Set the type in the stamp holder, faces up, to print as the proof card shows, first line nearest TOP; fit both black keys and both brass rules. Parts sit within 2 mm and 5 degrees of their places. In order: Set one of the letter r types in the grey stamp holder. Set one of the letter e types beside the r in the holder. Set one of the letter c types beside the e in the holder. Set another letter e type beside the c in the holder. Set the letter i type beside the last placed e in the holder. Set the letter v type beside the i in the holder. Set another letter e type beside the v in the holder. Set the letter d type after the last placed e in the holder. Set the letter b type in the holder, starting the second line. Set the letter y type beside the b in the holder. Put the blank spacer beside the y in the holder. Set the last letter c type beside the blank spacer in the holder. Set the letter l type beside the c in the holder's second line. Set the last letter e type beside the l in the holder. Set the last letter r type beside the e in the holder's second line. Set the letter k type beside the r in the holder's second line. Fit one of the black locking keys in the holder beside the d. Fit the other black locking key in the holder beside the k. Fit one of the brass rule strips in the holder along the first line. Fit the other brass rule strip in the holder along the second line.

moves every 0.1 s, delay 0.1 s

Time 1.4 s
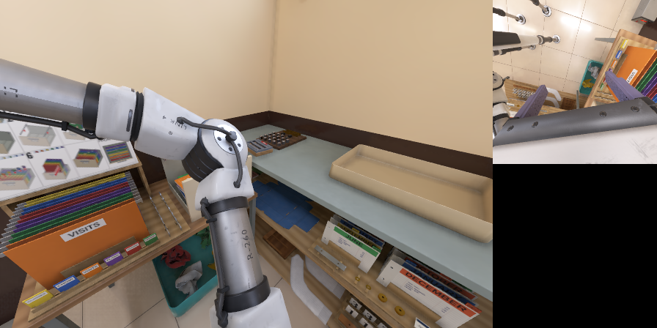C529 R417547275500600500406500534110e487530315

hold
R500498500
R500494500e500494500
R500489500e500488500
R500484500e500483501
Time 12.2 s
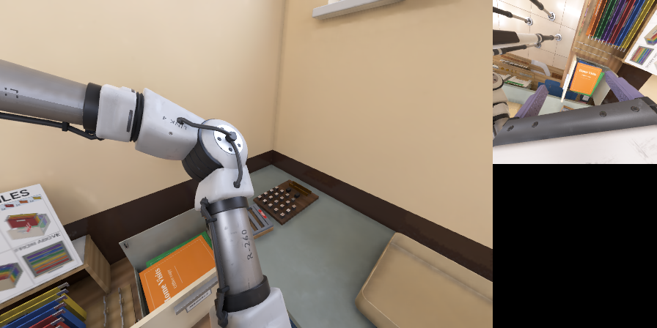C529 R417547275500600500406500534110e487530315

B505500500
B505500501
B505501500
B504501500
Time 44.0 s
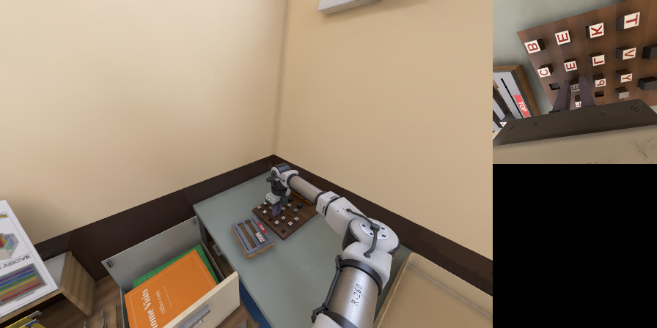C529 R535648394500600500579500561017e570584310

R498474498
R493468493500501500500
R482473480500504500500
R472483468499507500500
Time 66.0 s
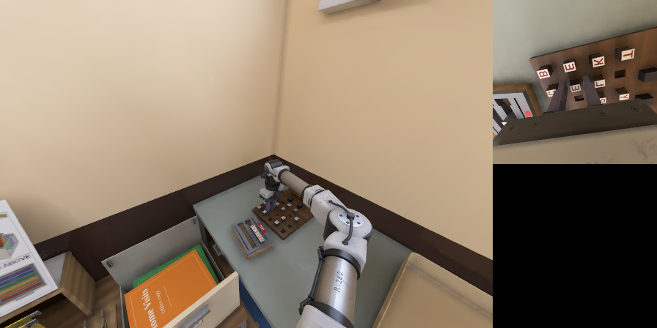C529 R529648403500600500579500561018e561584318

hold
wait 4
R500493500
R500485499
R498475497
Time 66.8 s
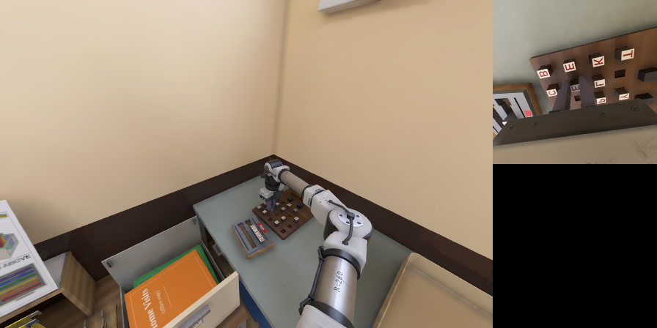C529 R529646403500600500579500561017e561582317

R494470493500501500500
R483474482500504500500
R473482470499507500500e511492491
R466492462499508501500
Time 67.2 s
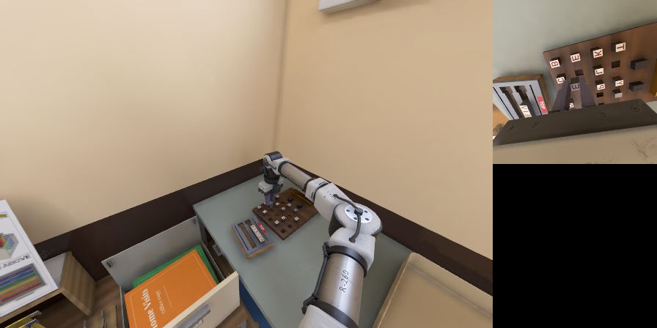C529 R524635397500600501581499558018e564577315

R464498461499509501500
R466503463499507501500
R470504466499505500500
R476505473499503500500
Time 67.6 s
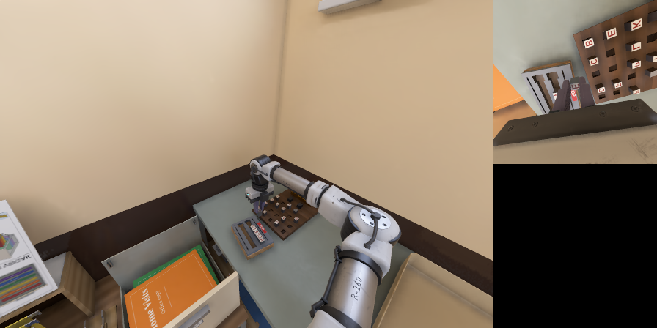C529 R510635381500600500587500549017e568576311

R482505481
R490504490
hold
hold
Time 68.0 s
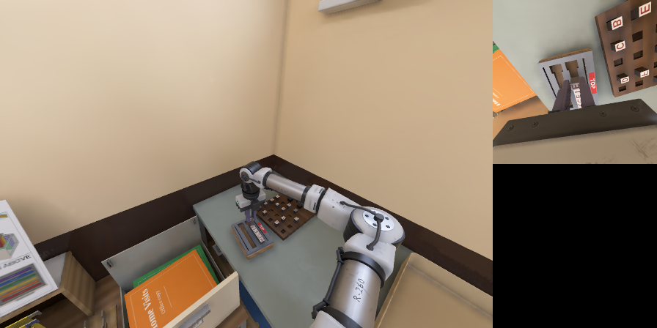C529 R504636374500600499588500547017e569576311

hold
R500497500502500502500
R500495500504499503500
hold
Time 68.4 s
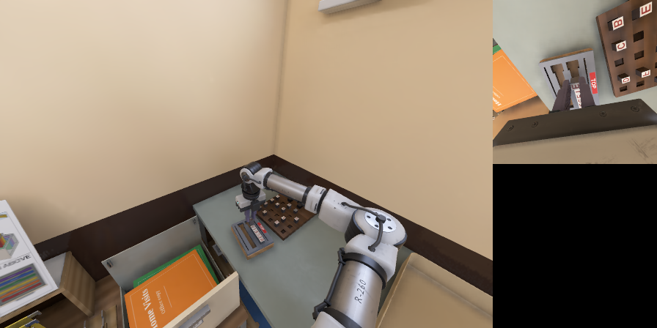C529 R504636374498600501588501547017e569576310

hold
hold
R500501499
R500503499
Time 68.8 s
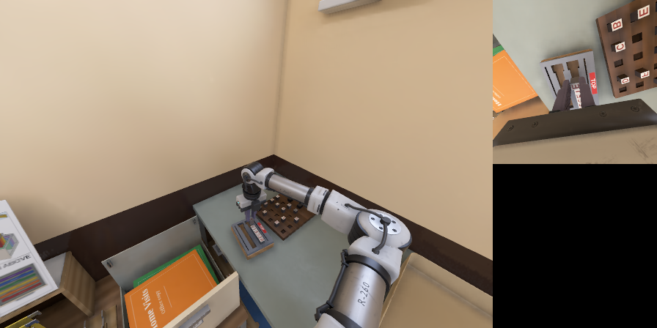C529 R504635374497600502588501548017e570577309

R500505499
R500506499
R500506499
R500506500
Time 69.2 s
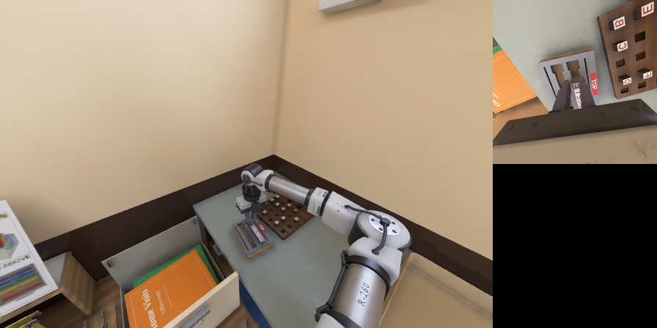C529 R504637374497600503588501548017e571577309

R500506500
R500506500
R500506500
R500506500
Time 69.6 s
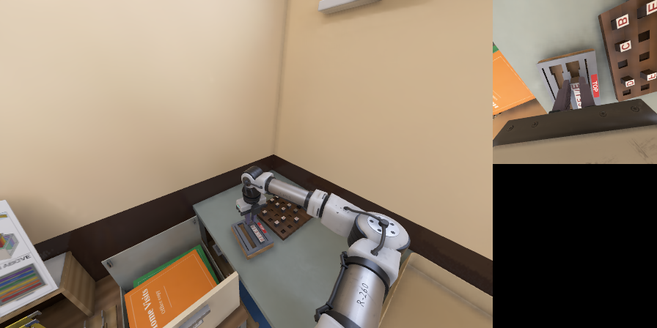C529 R504640374497600502588501548017e571579309

R500506499
R501505498
R501505498
R501505498
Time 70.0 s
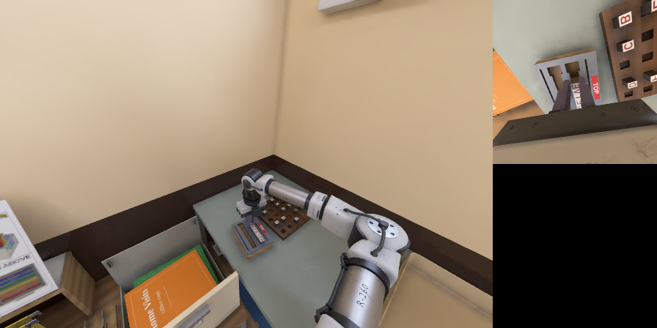C529 R504642373497600503588501548017e571580309

R501504498499500500510
R501503498499500499507
hold
hold
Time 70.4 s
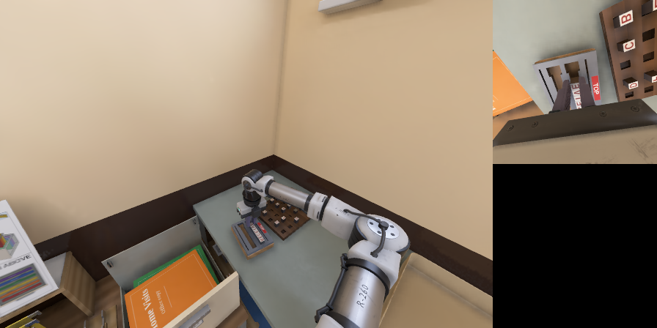C529 R504643373498600503588501548017e571580309

hold
R500501500
hold
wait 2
R500494500
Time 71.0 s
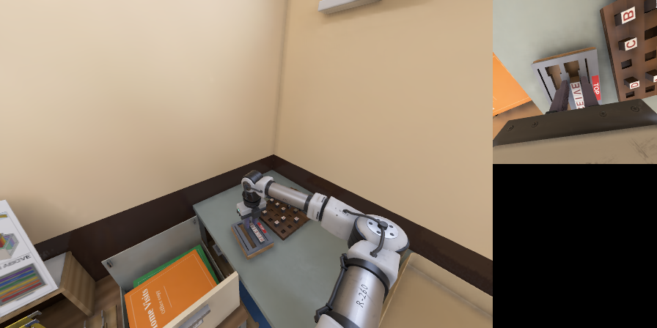C529 R504644373498600502588501548024e571580309

R501489501
R509484502500499500500
R519483504500498500508
R534491508499494499500
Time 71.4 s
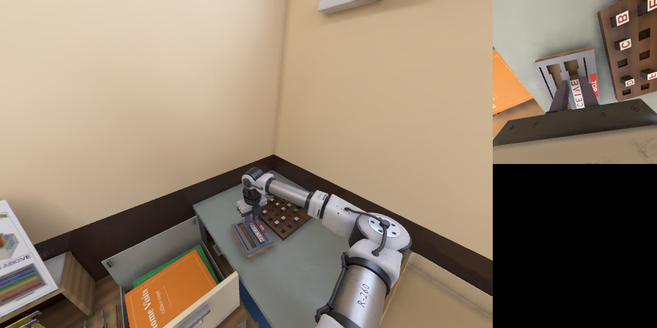C529 R506640373498600502587501549024e572578308

R545502511499491499500
R547509511499491498500
R542511510499492498500
R532511508
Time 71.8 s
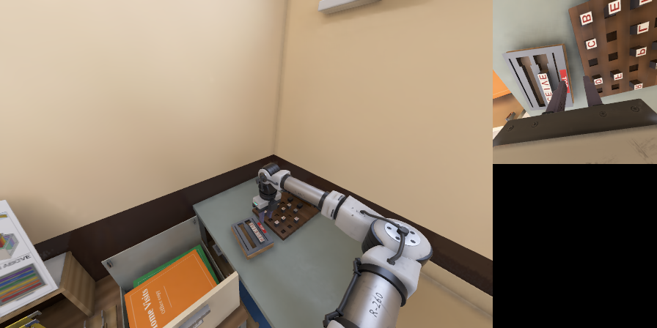C529 R524639378500600501581500559032e577578302

R523510505
R512506503
R504502501
hold
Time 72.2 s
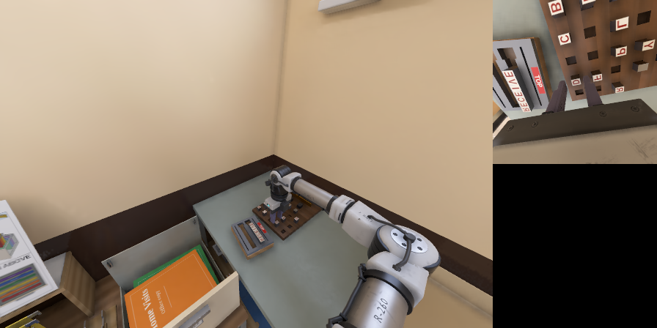C529 R533643380500600500579500561032e578580301

hold
R500505500
R500510500500499500500
R499512500e501511501
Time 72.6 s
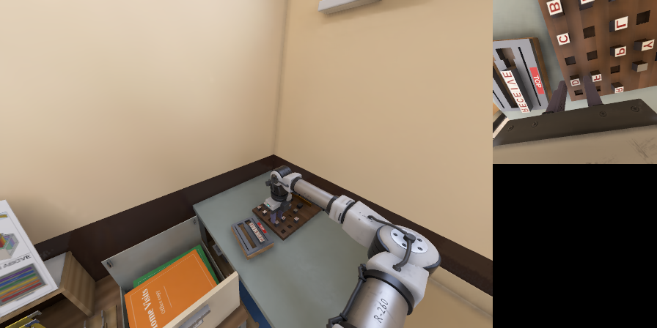C529 R533643380500600501580499561032e578580301

R500510500e501510500
R500508500e500506500
R500505500e500502500
hold
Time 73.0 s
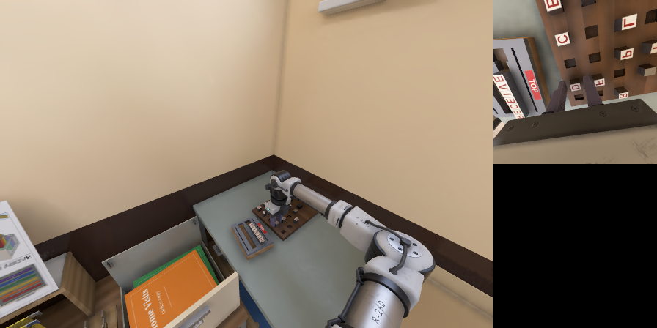C529 R532648380500600501579500561032e578584301

hold
R500500500500500500468
hold
hold
hold
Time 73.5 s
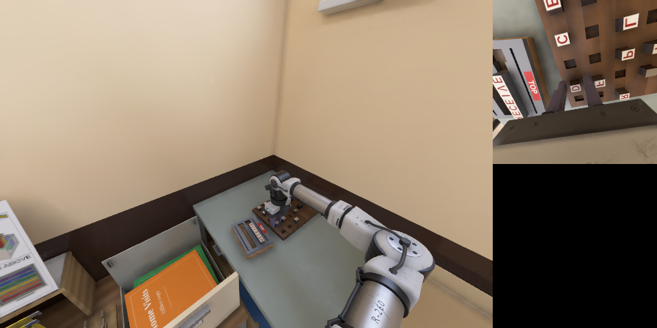C529 R532649380500600501579500561030e578584301

hold
hold
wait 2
R500493500
R500486500
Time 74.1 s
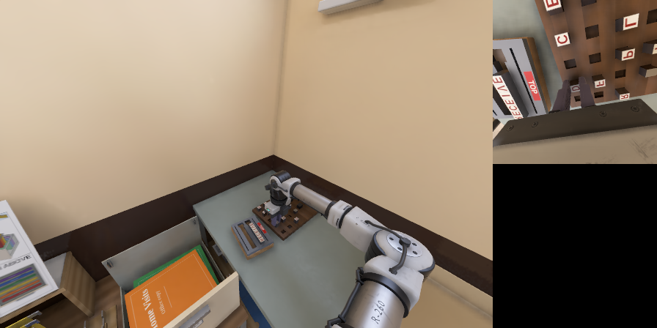C529 R532648380500600501579500561017e578583301

R498478499
R494473499500501500500
R482474499500504501500
R468479498500507501500
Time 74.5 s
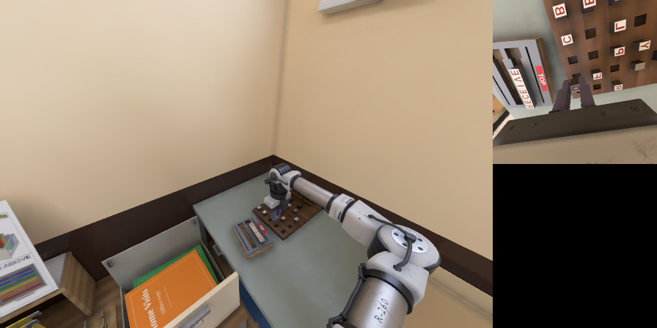C529 R531639380500600501580500560017e578579301

R458489497501508501500
R455498496501509501500
R458503497501507501500
R464504498500505501500
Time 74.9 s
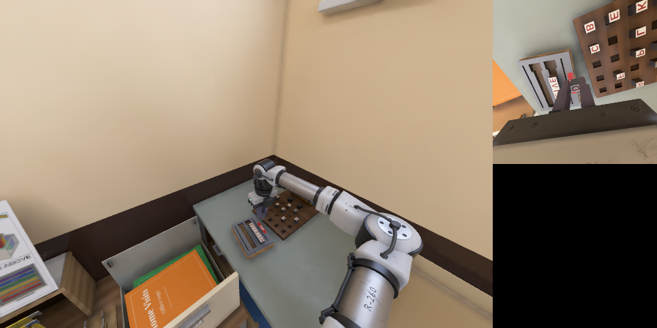C529 R511635378499600502587500549017e571576308

R472504498
R479504498
R489503499
hold
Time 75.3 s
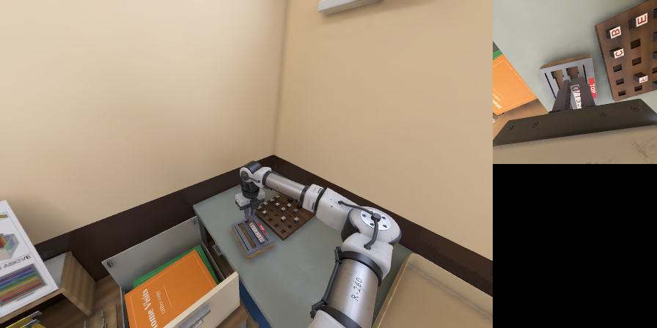C529 R502637377498600502588501548017e568577312

R500500500
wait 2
R500502500
R500504500499500499500
R499506500498500499500
